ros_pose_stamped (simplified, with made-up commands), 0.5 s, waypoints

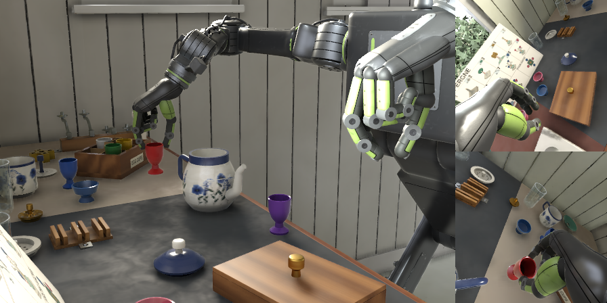R 442 -370 107, 0 0 -100, 92 -40 0, 21, tips 15 22 124, 15 71 126, 7 44 66, -9 41 58, -21 40 53. L 523 276 232, 0 0 -100, -76 65 0, 13, tips 15 -33 125, 24 -60 125, 6 -61 126, -10 -40 66, -21 -39 60. Base. Camera 982 597 363, -59 -77 -25, -79 61 -1
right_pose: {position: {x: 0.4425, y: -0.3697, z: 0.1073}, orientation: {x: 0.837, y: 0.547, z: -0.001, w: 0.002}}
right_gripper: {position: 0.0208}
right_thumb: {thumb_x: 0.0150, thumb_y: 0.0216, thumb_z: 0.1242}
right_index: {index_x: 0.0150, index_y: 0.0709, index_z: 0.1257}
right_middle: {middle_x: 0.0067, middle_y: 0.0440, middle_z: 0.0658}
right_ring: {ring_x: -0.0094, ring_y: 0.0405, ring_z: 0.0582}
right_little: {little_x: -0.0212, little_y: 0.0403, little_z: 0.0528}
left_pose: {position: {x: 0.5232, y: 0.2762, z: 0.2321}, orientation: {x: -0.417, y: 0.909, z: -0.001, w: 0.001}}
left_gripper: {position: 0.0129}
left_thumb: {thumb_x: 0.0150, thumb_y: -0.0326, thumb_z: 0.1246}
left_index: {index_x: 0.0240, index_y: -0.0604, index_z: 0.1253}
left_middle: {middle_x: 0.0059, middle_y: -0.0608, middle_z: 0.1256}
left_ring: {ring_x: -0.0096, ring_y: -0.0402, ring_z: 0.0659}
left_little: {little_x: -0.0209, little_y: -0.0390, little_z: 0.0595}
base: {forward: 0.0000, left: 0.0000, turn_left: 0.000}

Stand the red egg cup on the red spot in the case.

right_pose: {position: {x: 0.4414, y: -0.3812, z: 0.1158}, orientation: {x: 0.842, y: 0.539, z: -0.002, w: 0.001}}
right_gripper: {position: 0.0061}
right_thumb: {thumb_x: 0.0153, thumb_y: 0.0312, thumb_z: 0.1224}
right_index: {index_x: 0.0161, index_y: 0.0611, index_z: 0.1238}
right_middle: {middle_x: 0.0067, middle_y: 0.0450, middle_z: 0.0629}
right_ring: {ring_x: -0.0099, ring_y: 0.0413, ring_z: 0.0566}
right_little: {little_x: -0.0214, little_y: 0.0420, little_z: 0.0506}
left_pose: {position: {x: 0.5232, y: 0.2761, z: 0.2321}, orientation: {x: -0.417, y: 0.909, z: -0.002, w: 0.001}}
left_gripper: {position: 0.0130}
left_thumb: {thumb_x: 0.0152, thumb_y: -0.0324, thumb_z: 0.1245}
left_index: {index_x: 0.0242, index_y: -0.0608, index_z: 0.1254}
left_ring: {ring_x: -0.0096, ring_y: -0.0401, ring_z: 0.0658}
left_little: {little_x: -0.0206, little_y: -0.0390, little_z: 0.0597}
base: {forward: 0.0000, left: -0.0001, turn_left: 0.000}
